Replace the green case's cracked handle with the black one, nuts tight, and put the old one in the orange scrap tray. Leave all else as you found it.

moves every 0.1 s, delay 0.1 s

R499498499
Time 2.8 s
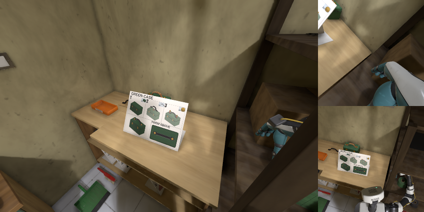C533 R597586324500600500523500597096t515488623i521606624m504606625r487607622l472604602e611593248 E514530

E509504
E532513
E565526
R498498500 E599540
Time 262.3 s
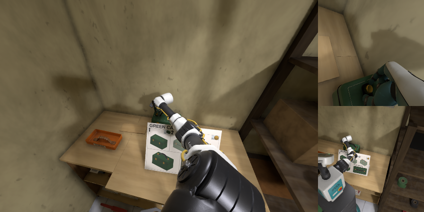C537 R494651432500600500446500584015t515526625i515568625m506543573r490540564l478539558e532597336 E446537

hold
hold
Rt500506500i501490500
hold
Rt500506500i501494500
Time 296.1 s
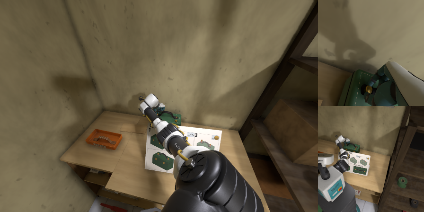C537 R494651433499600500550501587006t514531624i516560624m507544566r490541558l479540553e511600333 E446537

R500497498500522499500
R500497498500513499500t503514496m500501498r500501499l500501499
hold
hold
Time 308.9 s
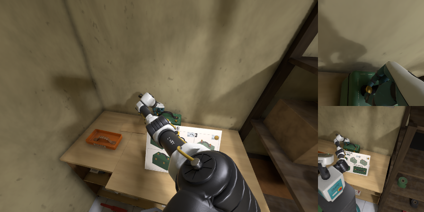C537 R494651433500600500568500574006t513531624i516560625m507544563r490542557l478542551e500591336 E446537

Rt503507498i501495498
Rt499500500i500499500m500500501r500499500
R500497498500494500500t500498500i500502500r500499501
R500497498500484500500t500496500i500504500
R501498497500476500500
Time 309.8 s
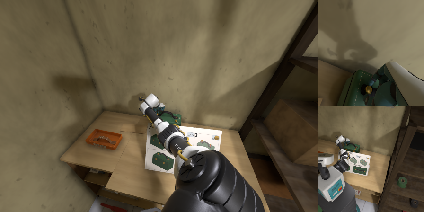C537 R494651433500600500534500594013t513527624i516564625m507544564r490541557l478541551e514602333 E446537

R500497498500450501500m500500503r500499505l500499503
R501497498500453501500t501500500m500498505r500500505l500500503
R500497498501457501500
R500497499501466501500m500499504r500500502l500500503
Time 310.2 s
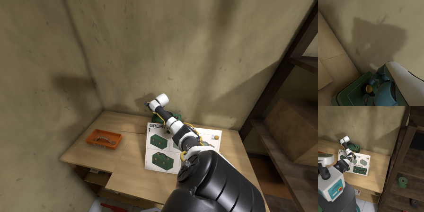C537 R494651432501600500470500596014t514527624i515567625m507544569r490540563l478539556e530601334 E446537

R500497499500480501500r500500502
R500497499500492501500m499501502
hold
Rl501500501
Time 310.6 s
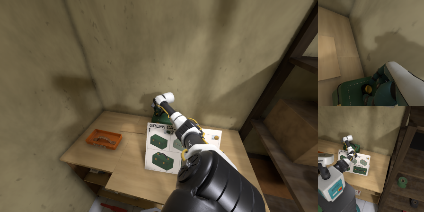C537 R494650432500600500442500582013t515527624i515567625m507543573r490540566l478539559e532596336 E446537

Rt500502500i500498500
R501498498500501500500t500505501i500494501
Rt501504499i501496499r500500499l500500499
Rt500504500i500495500m500500501r499500500l500499500
R500498498500501500500t500505500i501494500
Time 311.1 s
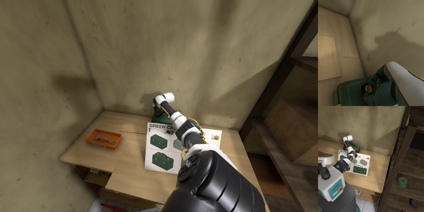C537 R494651433500600500442500582009t515530624i515564626m506543574r490540566l479539560e532596336 E446537

Rt500501500i500499500
R500498498500502500500t500506498i501494498m500500498r500501498l500501499
R500498498500512500500t501511496i501490496m500500497r501500497l501500497
R500498498500526500500t501512496i502488496
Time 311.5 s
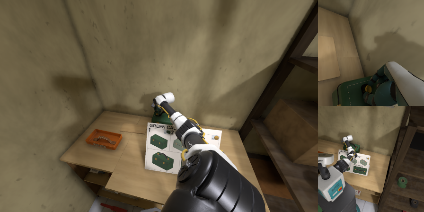C537 R494651433500600500443500582007t515531624i516562625m506543574r489540566l479539560e532597336 E446537

R500498498500537500500t502514496i502487496m500500497r500500497l501501497
R500498498500543500500m500500497r500500497l501501497
R500498498500548500500m500500497r500500497
R500498499500550499500m500500497r500500497l500500498
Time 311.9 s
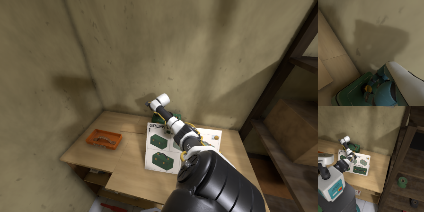C537 R494651433499600500483500598005t515532624i516561625m506544570r490540562l479540556e529602333 E446537

R500498499500548499500
R500497499500541499500m500500497r500501497l500500498
R500497499500534500500
R500498499500529500500m500500497l500501498
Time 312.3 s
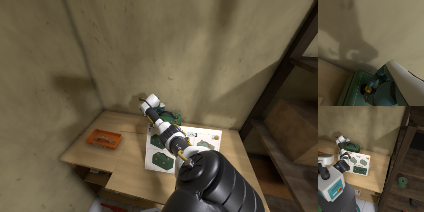C537 R494651433499600500544500590006t515532624i516560625m506544567r490540559l479540553e512600333 E446537

R500497498500521499500
R500497498500511499500i501489496m500501498r499501499
hold
hold
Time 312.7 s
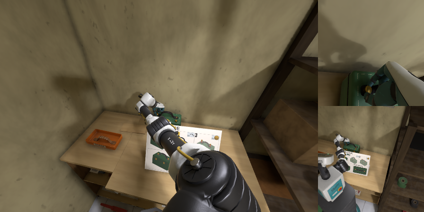C537 R494651433500600500568500573006t514531624i516560625m506544564r490541557l478541552e500592336 E446537

Rt504513496i502490496m500501499r500501499l500501499
Rt502506499i501495499
R501497498500498500500t500499500i500501500m500499500r500499500l500499500
R501497498500489501500t500498500i500502500m500499501r500499501l500499501
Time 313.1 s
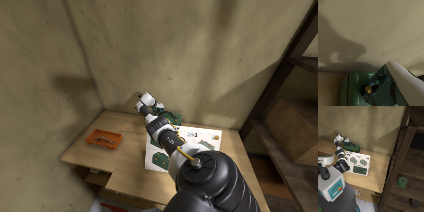C537 R494651433500600500568500573007t514531624i516561625m506545563r490542556l478542551e499591336 E446537

R501498498500479501500t500496500i500504500
R501498497500473500500
R501498497500468500500
R500498497500460500500i499502500m500501503r500500503l501500502
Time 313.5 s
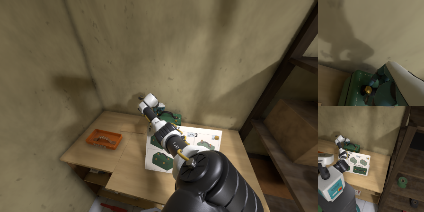C537 R494651433500600500546500589013t514527624i516565625m506544564r490541557l478541552e509599334 E446537

R500498498500452500500t501499500i499502500m500500504l501498503
R500497498500449501500l501499505
R500497498500451501500i500501500m500498505r500499505
R500497498500455501500l500500503
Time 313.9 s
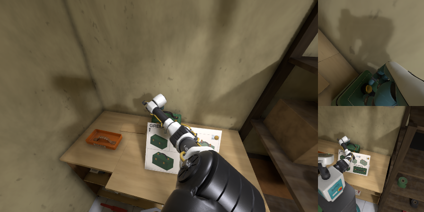C537 R494651432501600500486500599015t514526624i515567625m506544567r490541560l479539556e526602333 E446537

R500497499500459501500m500499504r500500504
R500497499501472501500r500500502l500500502
R500497499m500500502r500500502
Rm500500502
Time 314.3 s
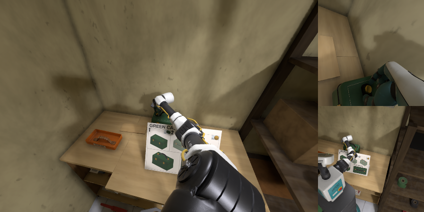C537 R494651432500600501443500582014t515526624i515568625m506543572r490540565l478539558e532597336 E446537

Rm500501502
hold
Rt500509500i500491500
Rt501503500i500498500
Ri500498500
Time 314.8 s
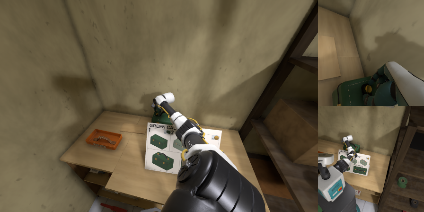C537 R494651432500600501442500582009t515529624i515564626m506543574r490540566l478539559e532597336 E446537

Rt500501500i500499500
R500498498500501500500t500506499i501492499r500500499
Rt501512497i502487497m500500497r500500497l501500498
R500498498500506500500t501515495i502485495
R500498498500519500500m500500497r500500497l501500497
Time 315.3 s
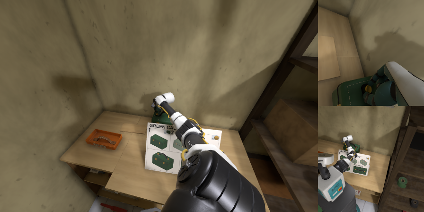C537 R494651433500600500443500582007t515531624i516562626m506544573r490540565l478539559e532597336 E446537

R500498498500531500500t501513496i502487496m500500497r500500497
R500498498500540500500t501510497i502490497m500500497l501500498
R500498498500546500500m500500497r500500497l500500498
R500498499500550500500t502511497m500500497l500500498
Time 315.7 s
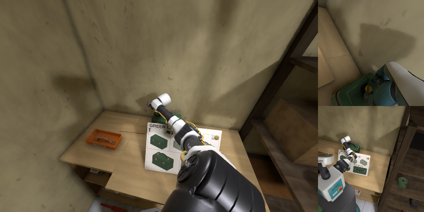C537 R494651432500600500474500597005t514532624i516561625m507544569r490540561l479540556e530601333 E446537

R500498499500551500500t502513497i501488496m500500497r500501497l500500498
R500497499500546499500t503514496i501487495m500500497l500501498
R500498499500537499500t504515496m500500497r500501498l500501498
R501498499500531499500
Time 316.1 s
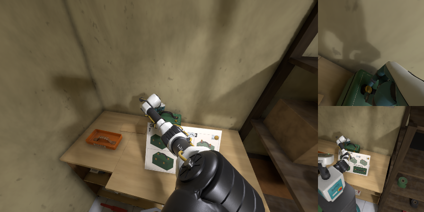C537 R494651433499600500538500593006t514531624i516560625m507544566r490540558l479540553e514601333 E446537

R501497498500526500500i502488496m500501498r500501499l500501499
R500497498500517500500l500501499
hold
Rt505516495r499501499
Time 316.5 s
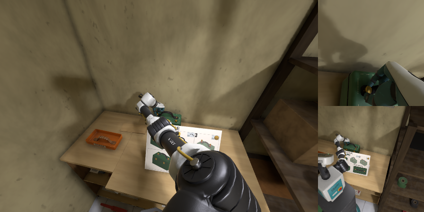C537 R494651433499600500567500574006t514531624i516560625m507545563r490541557l478541552e500592336 E446537

hold
Rt505515496i502489497
Rt502507498i501495498
R500497498500499500500t500499500i500500499r501500500
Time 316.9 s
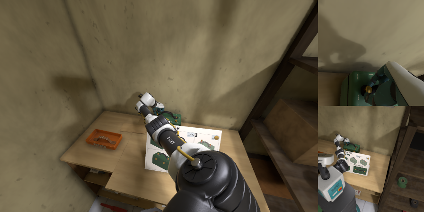C537 R494651433500600500568500573006t514531624i516560625m507545563r490542556l478542551e499591337 E446537

R500498498500493500500t500497500i500502500
R501498498500483500500t500496500i499504500
R501498497500475500500t500496500
R501498497500471500500
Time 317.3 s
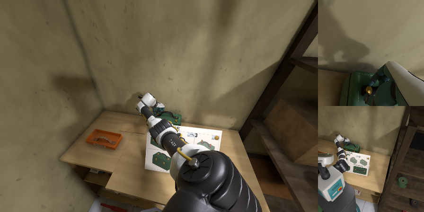C537 R494651433500600500558500582012t513528624i515563625m507545563r491542556l478542551e503595335 E446537

R501498497500464501500t501499500i500502500m500498503r499499504l500498504
R501498498500455501500i500502500m500499507l500499503
R500498498500450501500m500499505r499499507l501498506
R500498498500451501500t501500500m500500503r500499505
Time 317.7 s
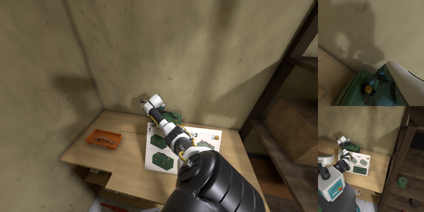C537 R494651433500600500510500600014t514526624i515566625m507543567r490541560l478540554e520603332 E446537

R500498498501465501500i500501500m499500502r500499505l501499504
R500497499501483501500r500500502
Rm500500502r500500502l500500502
Rm500500502
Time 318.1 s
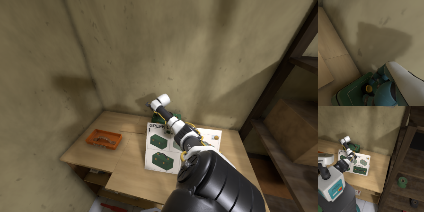C537 R494651432500600500470500596015t515526624i515568625m506543570r490540565l479539559e530601333 E446537

Rm500500502
Rt500510500i500492500m500501504
R501499499t500503500i500499500
Rt501511498i501491498m500501500r500500498l500500498
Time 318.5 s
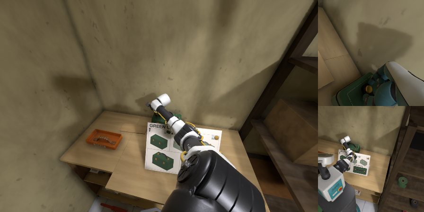C537 R494651433500600500471500596010t515530625i515565625m506543573r490540566l479539560e530601333 E446537

R500499498500501500500t502519493i503484494m500500497r500500497
Rt503526490i504476491r500500497l501500497
Ri504478491m500500497r500500497l501501497
Rm500500497r500500497
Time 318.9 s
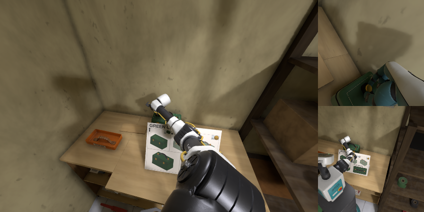C537 R494651433500600500471500596005t514533624i516561624m507544571r490540563l479539557e530601333 E446537

R498498498500501500500m500500497r500500497l501501498
R498498498500504500500t505524491i501478491m500500497r500500497l500500498
R498498498500511500500m500500497l500500498
R498498499500517500500t507524491m500500497r500501497l500500498
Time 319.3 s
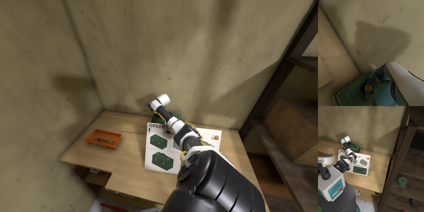C537 R494651433500600500475500597004t512533624i519561624m507544567r490540560l479540554e530601333 E446537

R498498499500521500500
R499498499500522500500t508525490i501480491m500500497r500501498l500501498
R499498499500522500500
R500498499500522499500t510525490m500501498r500501499
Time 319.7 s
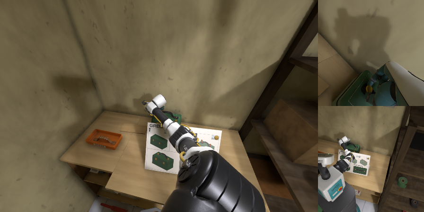C537 R494651433499600500502500600004t512533624i516560624m507544564r490541557l479541552e525603332 E446537

R500498499500522499500
R500498499500522500500
R500498499500522500500i504481492r499501499l500501499
R500498499500522500500
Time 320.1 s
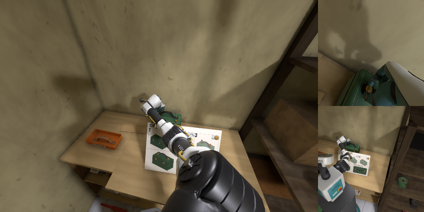C537 R494651433499600500530500595005t516532624i516560624m507545563r490542557l478541551e517602333 E446537

R500497499500522499500
R499498499500522499500
R499498500500522500500
R500498499500519500500
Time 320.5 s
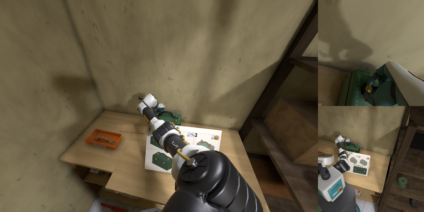C537 R494651433500600500557500583005t515532624i519560624m507545563r490542556l478542551e506598335 E446537

R500498499501512500500
hold
hold
hold
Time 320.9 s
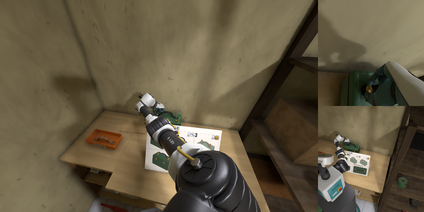C537 R494651433500600500568500574005t514533624i519559624m507545563r490542556l478542551e499591337 E446537

R500498498
Rt509526489i500481492r500501500
hold
hold
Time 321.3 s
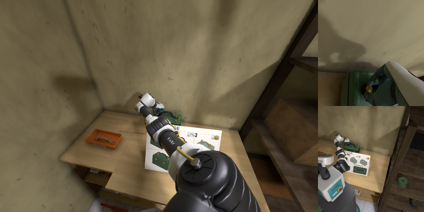C537 R494651433500600501568500574005t515533624i516560624m507545563r490543556l478542551e499592336 E446537

hold
hold
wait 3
Rt506523491i503483493
R501498499500498500500t503511497i501492498
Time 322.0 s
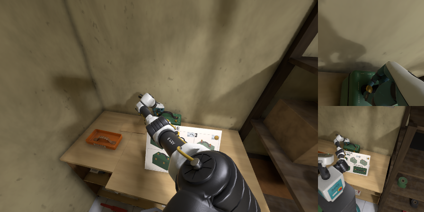C537 R494651433500600501568500574005t516533624i516560624m507545563r490543556l478542551e500592336 E446537

R501498499499489500500t500499500i500501500
R501498499500480500500t500497500i500503500
R501498498500474500500t500497500i500504500
R501498498500469500500
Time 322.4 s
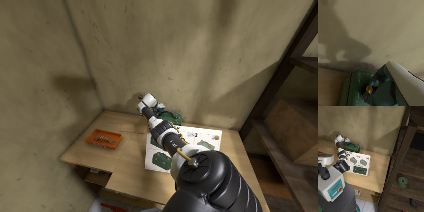C537 R494651433500600500554500584009t516530624i516563624m507545563r490543556l478542551e505596335 E446537

R500497497500460500500i500501500
R501497497500453500500i500498500
R501497497500450501500
R501497498500455501500t500498500i500501501m500499505r500498503l500498504
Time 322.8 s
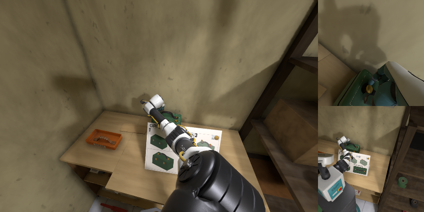C537 R494652433501600500504500600011t516528624i516564624m507545563r490543556l478542551e521603332 E446537

R500497499501472501500t499498500m500499503r500497503l500499503
Rr500497503
Ri499501500m500500502r500499503l500500502
Ri499501500l500500503
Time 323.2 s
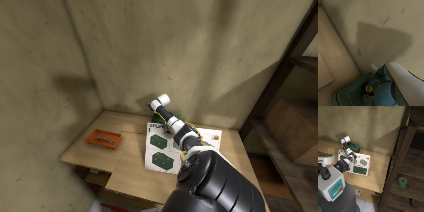C537 R494651433500600500471500596013t516527624i516565625m507544566r490540559l478541554e530601333 E446537

Rt500502500i500498500m500500508r500500506l501498506
Rt499505500i500495500
R500498498r500500504
Rt499504500i500495500
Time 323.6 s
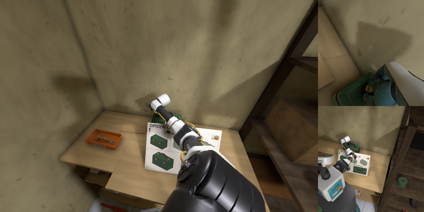C537 R494651433500600500471500596009t515529624i515563625m507543573r490540565l478539559e530601333 E446537

Rt500501500i500498500
R500498498500501500500t501511497i502488496m500500499r500501499l501500498
Rt503521492i504479491m500500497r500500497
Rt503526489i505474488l501500497
R499498498500501500500t503525490m500500497r500500497l501500497
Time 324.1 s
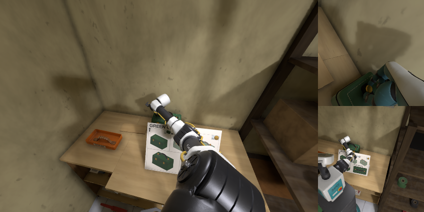C537 R494651433500600500472500596006t515531624i515561625m507544573r490540565l479539558e530601333 E446537

R499498498500506500500m500500497r500500497
R499497498500514500500t502518494i504481493m500500497r500500497l501500497
R499497498500519500500t503521493i504479492m500500497r500500497
R499497498500521500500t503523491i504476490m500500497l500500498
